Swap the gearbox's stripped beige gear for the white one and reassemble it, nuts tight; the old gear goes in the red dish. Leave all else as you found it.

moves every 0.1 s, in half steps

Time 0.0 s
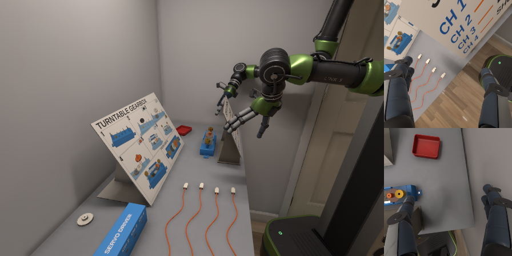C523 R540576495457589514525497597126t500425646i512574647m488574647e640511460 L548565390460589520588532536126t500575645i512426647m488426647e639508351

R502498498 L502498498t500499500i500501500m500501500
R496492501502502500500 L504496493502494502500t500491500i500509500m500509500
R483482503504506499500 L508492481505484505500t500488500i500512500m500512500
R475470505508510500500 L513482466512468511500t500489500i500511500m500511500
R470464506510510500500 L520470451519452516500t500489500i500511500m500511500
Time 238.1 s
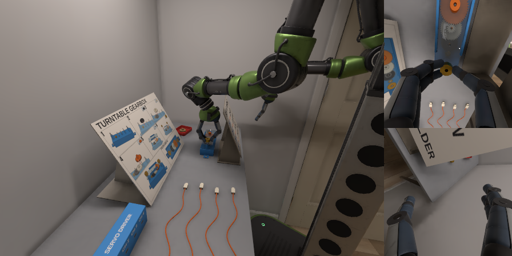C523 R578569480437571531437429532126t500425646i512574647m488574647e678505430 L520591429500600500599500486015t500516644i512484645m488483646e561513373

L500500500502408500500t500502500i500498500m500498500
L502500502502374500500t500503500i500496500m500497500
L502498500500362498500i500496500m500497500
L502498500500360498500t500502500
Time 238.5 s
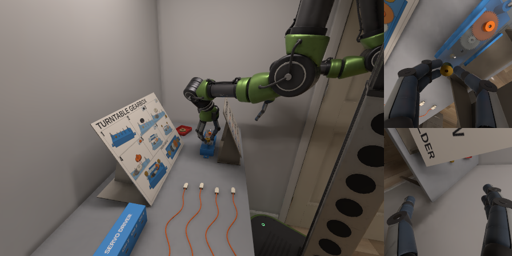C523 R578569480437571531436429532126t500425646i512574647m488574647e678505430 L519591429500600499585500553022t500519645i512481645m488480646e567514367

L500498500502360500500
L500500500502358502500t500502500m500499500
L500498500502360502500t500502500i500498501m500498500
L500498500502366502500t500503500
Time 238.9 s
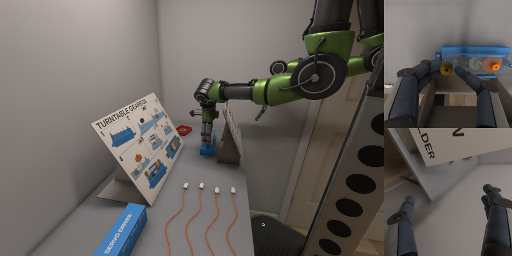C523 R578569480437571531437429532126t500425646i512574647m488574647e678505430 L519591429500600499519501598025t500521645i512479646m488479646e577513358

L498498498502374502500t500502501i500498501
L498498500504404503500
L498498502504444503500
hold
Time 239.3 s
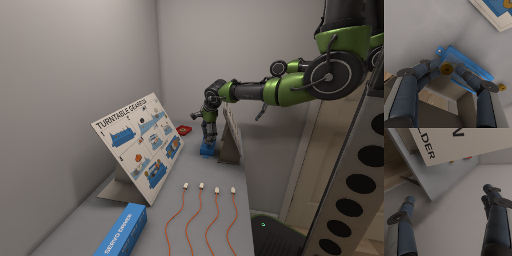C523 R578569479437571531437429531126t500425646i512574647m488574647e678505430 L519591430500600500468500595028t500523646i512478646m488478646e581512352

L500500500
hold
Lt500499500
Lt500495500i500504500m500508500
Lm500509500
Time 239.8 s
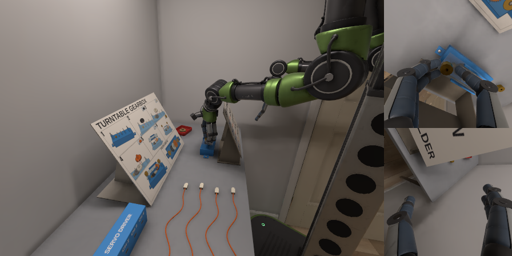C523 R578569480437571531437429531126t500425646i512574647m488574647e678505430 L519591430500600500467500594023t500521646i512480646m488481646e581512352

Lt500495500i500504500m500504500
Lt500495500i500504500m500499500
Lt500499500i500505500
Lt500498499i500501500m500501500
Lt500493497i500505498m500506498
Lt500488495i500509496m500510497
Lt500489496i500508497m500508498
hold
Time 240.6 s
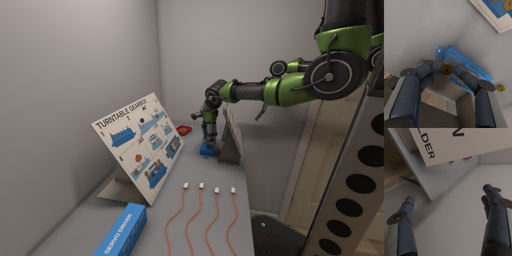C523 R578569480437571531437429532126t500425646i512574647m488574647e678505430 L519591430500600500467500594016t500516645i512483646m488484646e581512352

L500498498500522500500m500507498
L502498498500558500500i500508497
L502498498500592500500
L502500498500612500500t500488496i500509497m500507498
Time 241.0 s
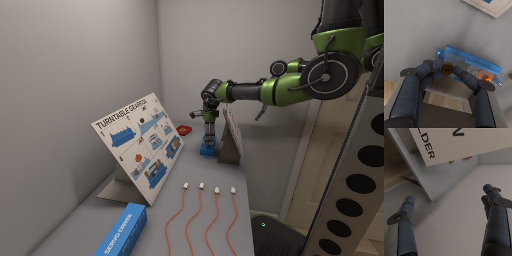C523 R578569480437571531437429532126t500425646i512574647m488574647e678505430 L519591429500600499500501600016t500516645i512483646m488485646e580513354

L502500498500618500500t500487495i500510497m500509497
L502498498500620498500t500486494i500511496
L502498498500620498500
L502498498500620498500
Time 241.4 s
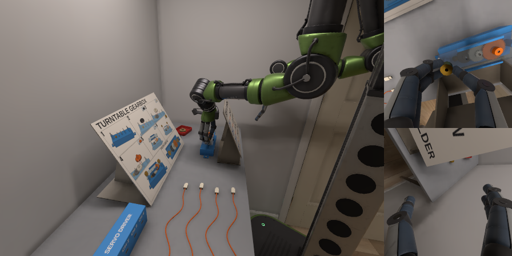C523 R578569480437571531437429532126t500425646i512574647m488574647e678505430 L520591429499600500565501576015t500516645i512483646m488485646e574514361

L502498498500618498500
L502498498500618498500
L500498498498620498500
L500498498498620500500
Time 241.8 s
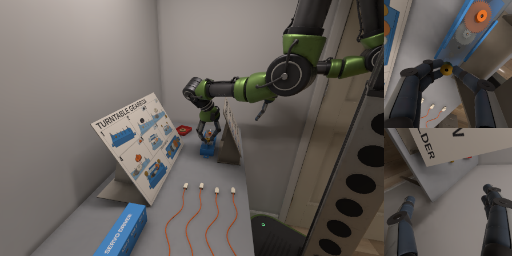C523 R578569479437571531437429531126t500425646i512574647m488574647e678505430 L520591429499600501599501517015t500516645i512483646m488485646e565514368

L500498498498598498500
L502498498498562498500
hold
L502498500500508500500
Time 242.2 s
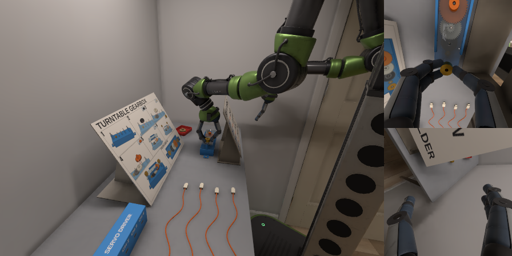C523 R578569480437571531436429532126t500425646i512574647m488574647e678505430 L520591429500600500598500482015t500516645i512483646m488485646e561513373

hold
hold
L502498500500496500500t500493498i500506498m500505498
L502498500500486500500t500501500i500501500m500501500
L502498502500450500500t500502500i500499500m500499500
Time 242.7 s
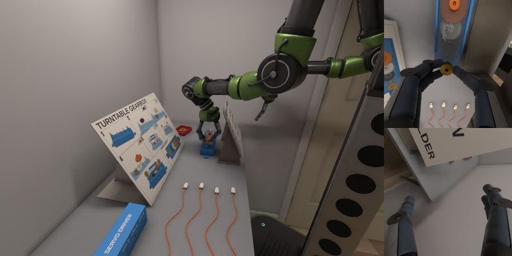C523 R578569479437571531436429531126t500425646i512574647m488574647e678505430 L520591429500600500598500483016t500516645i512483646m488484646e562513373

L502500502500408500500t500503500i500497500m500497500
L502500502500374500500t500503500i500496500m500496500
L502500500500362500500
L502498498500360500500m500498500
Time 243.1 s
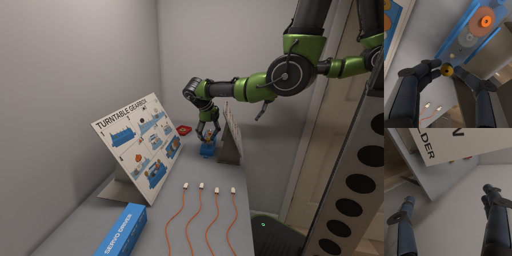C523 R578569480437571531436429532126t500425646i512574647m488574647e678505430 L519591429500600500590500544024t500520645i512479646m488480647e567514367

L500498498502360500500t500502500m500498500
L500498498502358500500t500502500i500499500
L500500500502360500500t500502500
L500500500502366502500m500499500
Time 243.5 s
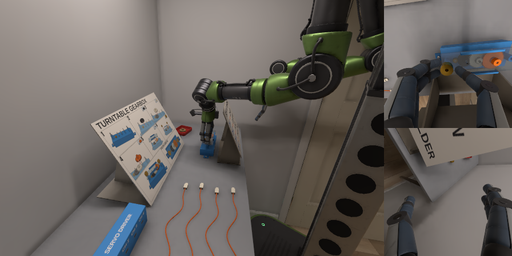C523 R578569480437571531437429532126t500425646i512574647m488574647e678505430 L519591429500600499538501592027t500522645i512478647m488478647e577513358

L498500498500374502500t500501500
L498498500502404502500
L500498500504444503500
hold
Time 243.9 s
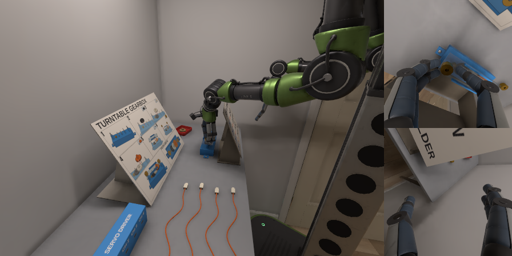C523 R578569479437571531437429531126t500425646i512574647m488574647e678505430 L519591429501600500469501595028t500523645i512478647m488478647e581512352

hold
L500498500
Li500501500m500501500
Lt500495500i500505500m500505500
hold
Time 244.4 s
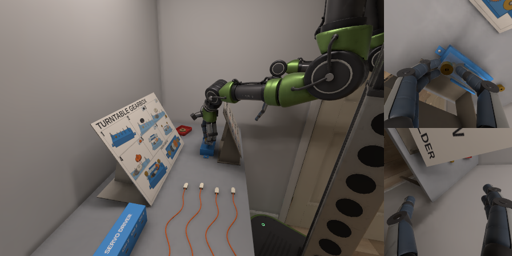C523 R578569480437571531437429532126t500425646i512574647m488574647e678505430 L519591429500600500467500594027t500523645i512479647m488479647e582512352

Li500505500m500505500
Lt500495500i500505500m500505500
Lt500495500i500502500m500505500
Lt500498499i500502499m500502499
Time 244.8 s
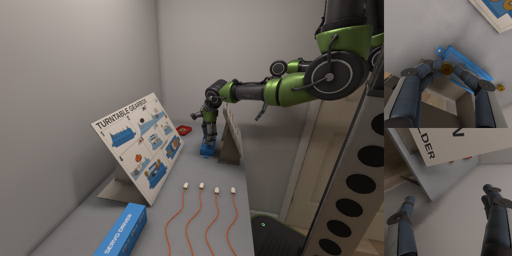C523 R578569479437571531437429531126t500425646i512574647m488574647e678505430 L519591429500600500467500594017t500517645i512483647m488483647e582512352

Lt500494497i500506497m500505497
Lt500491496i500508497m500507497
L500500498498522500500
L502500498498558500500t500491497i500508498m500507498
L502500500500592500500
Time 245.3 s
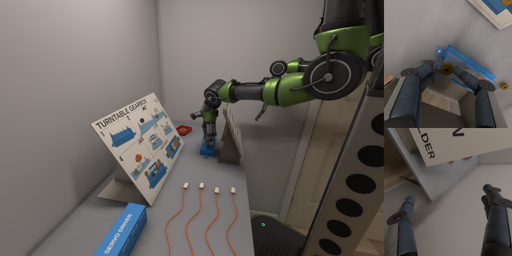C523 R578569480437571531437429532126t500425646i512574647m488574647e678505430 L519591429500600500473500596015t500516645i512484646m488485646e581513353

L502500500502610500500t500490496i500508497m500507497
L502498500502618500500t500489496i500509497m500508497
L502498498502618500500t500488495i500510496m500509497
L502498498500620498500t500487495i500511496m500510497
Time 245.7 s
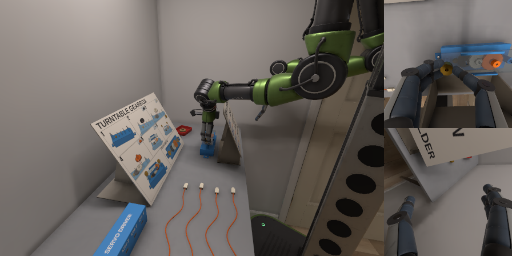C523 R578569479437571531437429531126t500425646i512574647m488574647e678505430 L519591429499600500543501591014t500516644i512484646m488485646e576514359

L502500498500620498500
L502498498498620498500
L502498498498618500500
L500498498498618500500
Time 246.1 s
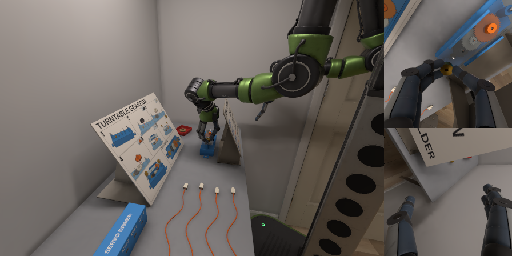C523 R578569479437571531437429531126t500425646i512574647m488574647e678505430 L520591429499600501591501542014t500515644i512484646m488485646e567514367

L500498498498618500500
L500498498498598498500
L502498498498562498500
hold
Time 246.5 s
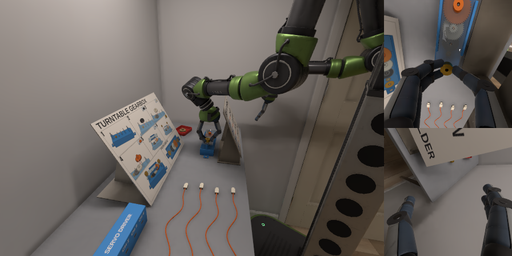C523 R578569480437571531436429532126t500425646i512574647m488574647e678505430 L520591429500600501599500485014t500515644i512484646m488485646e562513372

hold
L502498500
hold
L502498500500498502500t500494498i500505498m500505498
L502500500500494502500t500500499i500501500m500501500
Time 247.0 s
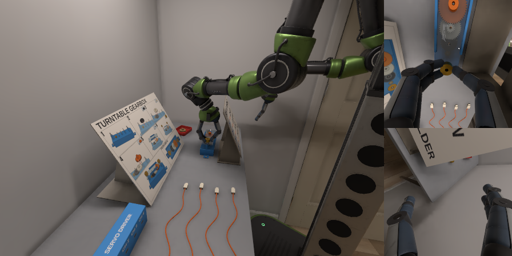C523 R578569479437571531436429531126t500425646i512574647m488574647e678505430 L520591429501600501598500481014t500515644i512484646m488485646e561513373

L502500500500468502500t500501500i500498500m500498500
L502500502500426500500t500503500i500497500m500497500
L500500502500388500500t500503500i500496500m500496500
L500500500500366500500t500505500i500495500m500495500
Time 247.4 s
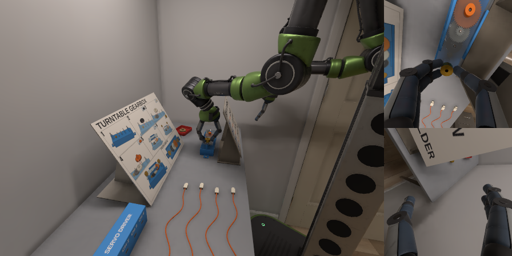C523 R578569480437571531437429532126t500425646i512574647m488574647e678505430 L519591429500600500599500515020t500519645i512481646m488481647e564514370

L500498500500360500500t500505500m500495500
L500498500500360500500m500497500
L500498500500360500500t500502501
L500498500502358500500
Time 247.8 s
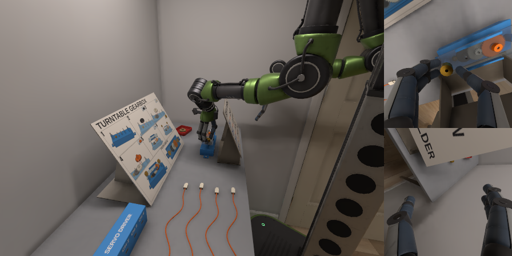C523 R578569480437571531437429532126t500425646i512574647m488574647e678505430 L519591429500600499557501582029t500524645i512478646m488477647e573514362

L500498500502362502500
L500500498502370502500
L500500498502386502500
L500498500502424502500
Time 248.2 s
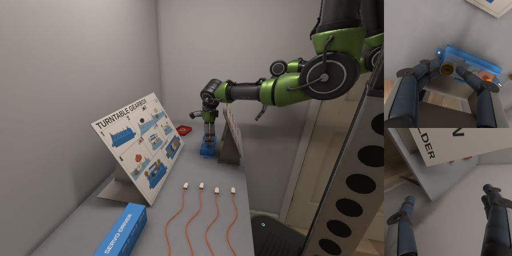C523 R578569480437571531437429532126t500425646i512574647m488574647e678505430 L519591429501600499483501598029t500524646i512478646m488477647e581513354

hold
hold
L500500500502498502500
hold
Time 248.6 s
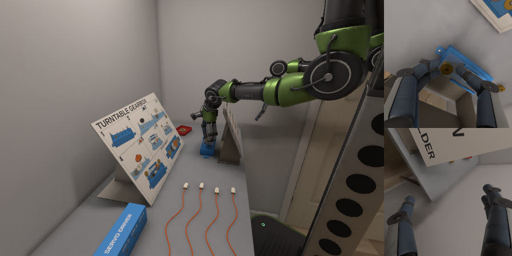C523 R578569479437571531437429531126t500425646i512574647m488574647e678505430 L519591430500600500467501594029t500524646i512478646m488477647e581512352

hold
hold
Lt500495500i500504500m500505500
hold
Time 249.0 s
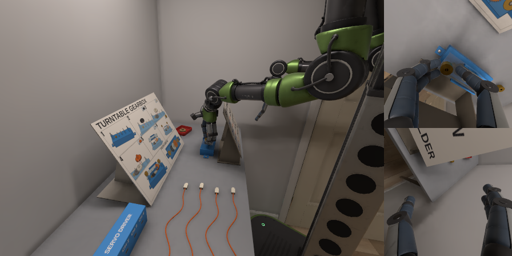C523 R578569479437571531437429531126t500425646i512574647m488574647e678505430 L519591430500600500467500594025t500522646i512479646m488479647e581512352

Lt500495500i500504500m500505500
Lt500495500i500504500m500505500
Lt500495500i500504500m500505500
Lt500498500i500505500m500500499
Lt500496498i500503499m500504498
Lt500490496i500506498m500508497
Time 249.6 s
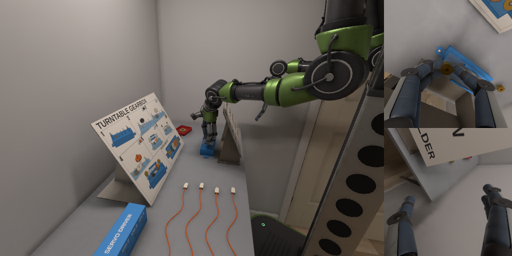C523 R578569479437571531437429531126t500425646i512574647m488574647e678505430 L519591429500600500467500594017t500517646i512483647m488483646e581512352

Lt500487494i500509496m500511496
Lt500490496i500507497m500508497
L500498498500508500500t500490496i500508497m500509497
L500500498498540500500
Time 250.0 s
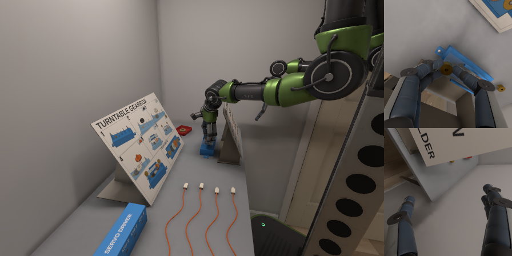C523 R578569480437571531437429532126t500425646i512574647m488574647e678505430 L519591429500600500469500595016t500516645i512483646m488484646e581512352

L502500498498576500500
L502498498500604500500t500488495i500508497m500509497
L502498498502616500500t500487495i500509497m500510497
L502498498502620498500t500485494i500511496m500511496
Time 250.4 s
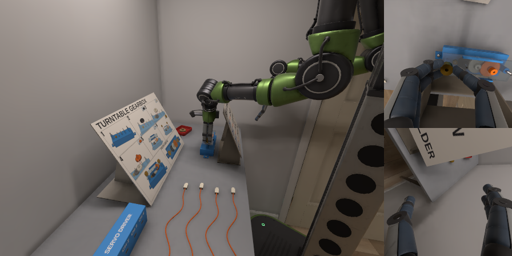C523 R578569480437571531437429532126t500425646i512574647m488574647e678505430 L519591429499600499526501597015t500516645i512484646m488484646e579513357

L502498498500620498500
L502498498500620498500
L502498498500620498500
L500498498500620498500
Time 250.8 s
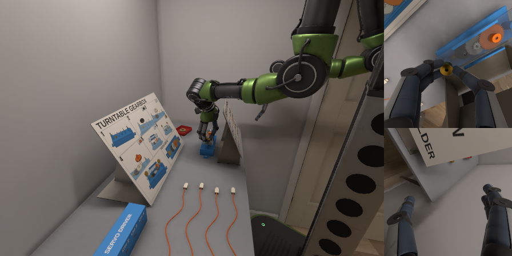C523 R578569479437571531437429531126t500425646i512574647m488574647e678505430 L520591429499600500577501564015t500516645i512484646m488484646e571514364

L500498498500620498500
L500498498498620500500
L500498498498614500500
L500498498498580498500
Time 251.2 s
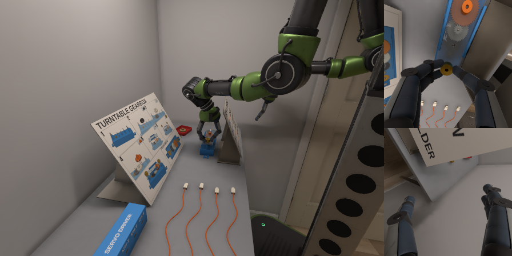C523 R578569480437571531437429531126t500425646i512574647m488574647e678505430 L520591429499600501600501493015t500516645i512484646m488484646e563514371

L500498498498542498500
hold
L502498500500504500500
hold
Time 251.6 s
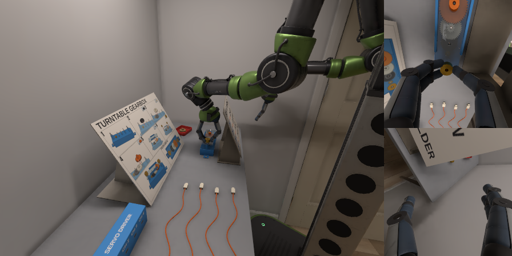C523 R578569480437571531436429532126t500425646i512574647m488574647e678505430 L520591429500600500598500482015t500516645i512484646m488484646e561513373

Lt500490497i500507498m500508498
Lt500493497i500505498m500506498
L500498500500498500500t500497499i500502499m500502499
L500498500500488500500t500501500i500499500m500499500
L500498500500450500500t500502500i500498500m500498500
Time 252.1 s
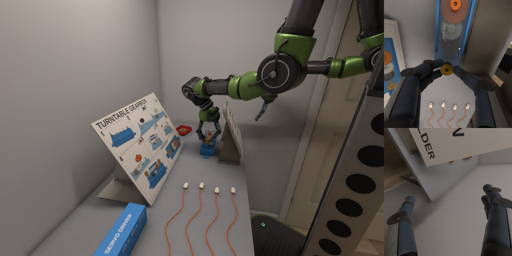C523 R578569480437571531437429532126t500425646i512574647m488574647e678505430 L519591429500600500599500485018t500518645i512483646m488482646e561513373

L502500500500406500500t500503500i500497500m500497500
L502500500500374500500t500504500i500496500m500496500
L502500500500362500500
L502498500500360500500t500503500i500497500
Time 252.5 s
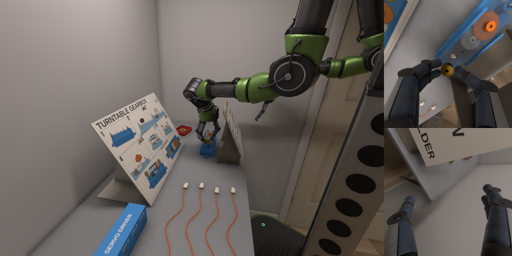C523 R578569480437571531436429532126t500425646i512574647m488574647e678505430 L519591429500600499590500544025t500521645i512480646m488479646e567514367

L502498500502360500500
L500498498502360500500m500499500
L500500498502360502500t500501500
L498500498502366502500
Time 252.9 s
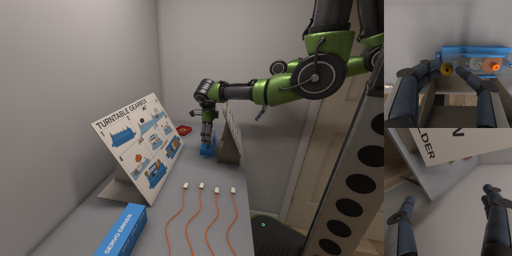C523 R578569480437571531437429532126t500425646i512574647m488574647e678505430 L519591429501600499519501598028t500523645i512478646m488478647e577513358

L500500498502374502500
L498498500502404502500
L500498502502444502500
hold
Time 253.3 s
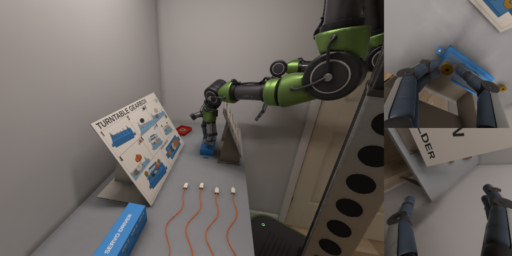C523 R578569479437571531437429531126t500425646i512574647m488574647e678505430 L519591429501600500467501595028t500523645i512478646m488478647e581512352

hold
hold
Lt500499500m500501500
Lt500495500i500504500m500505500
hold
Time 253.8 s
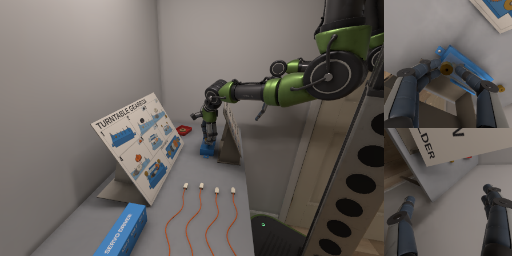C523 R578569479437571531437429531126t500425646i512574647m488574647e678505430 L519591430500600500467500594024t500521645i512480646m488480647e581512352

Lt500495500m500505500
Lt500495500i500504500m500505500
Lt500495500i500504500m500505500
Lt500497499i500502499m500502499
Lt500492497i500506498m500506498
Lt500487494i500510496m500510495
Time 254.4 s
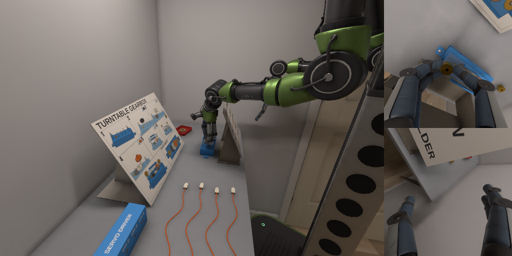C523 R578569479437571531437429531126t500425646i512574647m488574647e678505430 L519591429500600500467500594016t500516645i512482646m488484647e581512352

L500500498500522500500t500486493i500511496m500511495
L500500498500558500500t500486494i500512496m500512496
L502498498500592500500
L502498498502612500500
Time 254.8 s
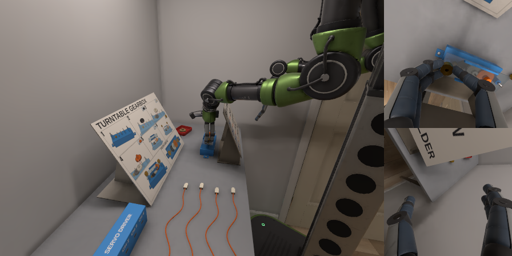C523 R578569480437571531437429532126t500425646i512574647m488574647e678505430 L519591429500600499500501600014t500516645i512484646m488485646e580513354

L502498498502618500500i500510497
L502498498502620498500
L502498498500620498500
L502498498500620498500
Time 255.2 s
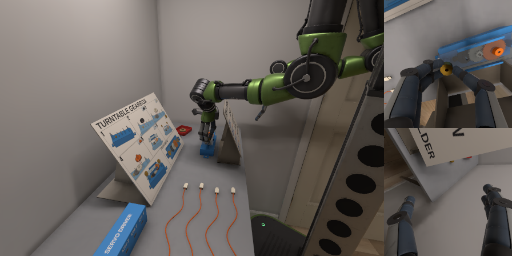C523 R578569480437571531437429532126t500425646i512574647m488574647e678505430 L519591429499600500557501582014t500516645i512483646m488485646e574514361

L500498498500620498500
L500498498500620498500
L500498498500620498500
L500498498498620500500
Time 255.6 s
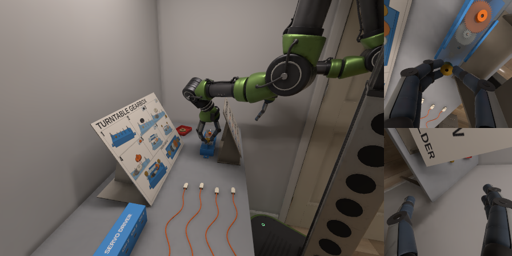C523 R578569480437571531437429531126t500425646i512574647m488574647e678505430 L520591429499600501599500517014t500516645i512484646m488485646e565514368

L500498498498598500500
L502498498498562500500
hold
hold
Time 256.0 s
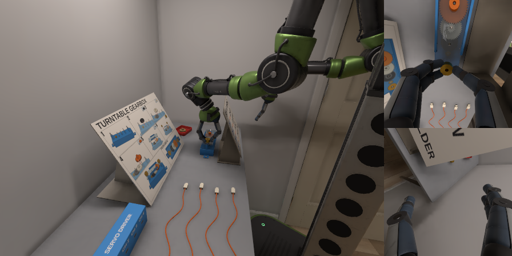C523 R578569480437571531436429532126t500425646i512574647m488574647e678505430 L520591429500600500598500482014t500516645i512484646m488485646e562513373

hold
hold
L500498500500496498500t500493498i500505498m500505498
L500498500500486498500t500501500i500501500m500501500
L500498500500448500500t500502500i500499500m500499500
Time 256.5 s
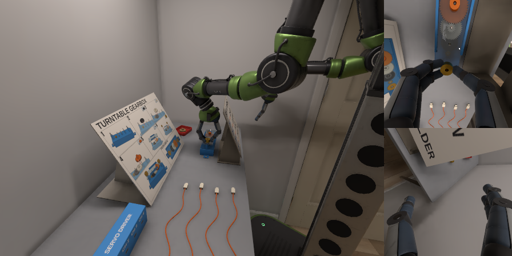C523 R578569480437571531437429532126t500425646i512574647m488574647e678505430 L519591429500600500599500484016t500517645i512483646m488485646e561513373

L502500500500408502500t500502500i500497500m500497500
L502500500500376500500t500502500i500496500m500496500
L502500500502364500500t500502500i500496500m500496500
L502498500502360500500
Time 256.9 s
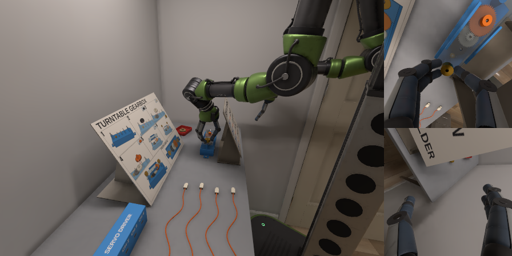C523 R578569480437571531436429532126t500425646i512574647m488574647e678505430 L519591429500600500594500534022t500520645i512480646m488481647e567514367

L500498500502358500500t500502500m500497500
L500498500502358500500t500502500i500499500
L500498500502360500500t500502500
L500500500502368502500
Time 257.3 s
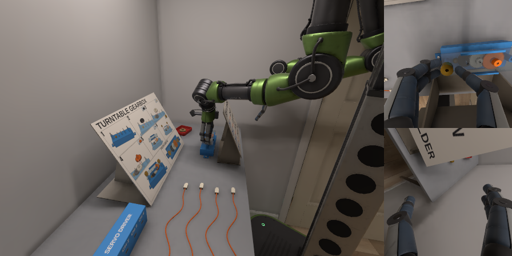C523 R578569480437571531437429532126t500425646i512574647m488574647e678505430 L519591429500600499538501593026t500522645i512478646m488478647e577513358

L498500498500376502500t500501500i500499500
L498500500502406502500
L498498500502444502500
hold
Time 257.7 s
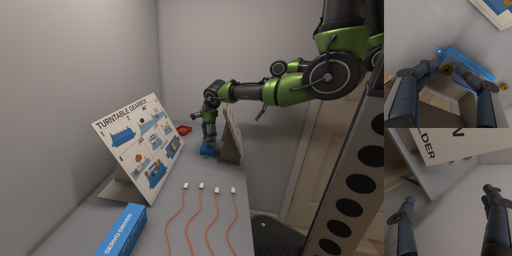C523 R578569479437571531437429531126t500425646i512574647m488574647e678505430 L519591429501600500469501595028t500523645i512477646m488478647e581512353

hold
hold
Lm500501500
Lt500496500i500509500m500505500
Li500510500
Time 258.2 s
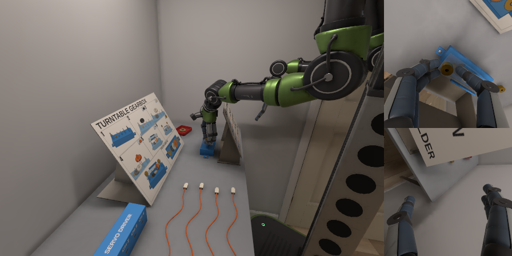C523 R578569480437571531437429532126t500425646i512574647m488574647e678505430 L519591429500600500467500594027t500523645i512479646m488479647e581512352

Lt500496500i500505500m500505500
Lt500496500i500504500m500505500
Lt500496500i500499500m500505500
Lt500496500m500501500
Lt500497499i500504499m500504499
Lt500492496i500509497m500508496
